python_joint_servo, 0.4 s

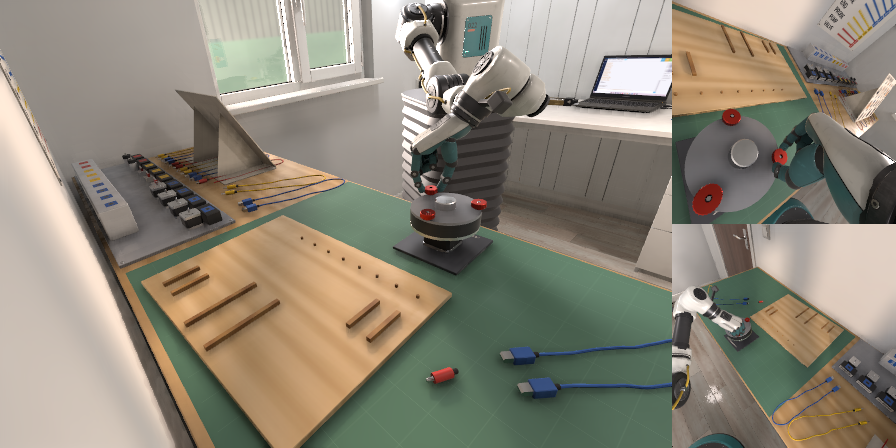R joints 57 3 47 -36 -110 96, 582 -369 109, 0 0 -100, -33 -94 0, 10, tips 14 29 124, 15 64 125, 6 45 62, -10 42 56, -22 42 51. Torso joints 353. Base. Camera 1175 -650 387, -87 12 -48, 19 98 -9
arm.servo_j([1.001, 0.060, 0.827, -0.626, -1.921, 1.671])
arm.gripper.move(0.010)
arm.move_thumb(0.014, 0.029, 0.124)
arm.move_index(0.015, 0.064, 0.125)
arm.move_middle(0.006, 0.045, 0.062)
arm.move_ring(-0.010, 0.042, 0.056)
arm.move_little(-0.022, 0.042, 0.051)
torso.move(0.353)
base.move(0.000, 0.000, 0.000)

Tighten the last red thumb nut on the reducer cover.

arm.servo_j([1.176, 0.066, 0.492, -0.547, -1.964, 2.023])
arm.gripper.move(0.000)
arm.move_thumb(0.017, 0.041, 0.121)
arm.move_index(0.017, 0.050, 0.122)
arm.move_middle(0.006, 0.044, 0.063)
arm.move_ring(-0.011, 0.042, 0.057)
arm.move_little(-0.021, 0.041, 0.051)
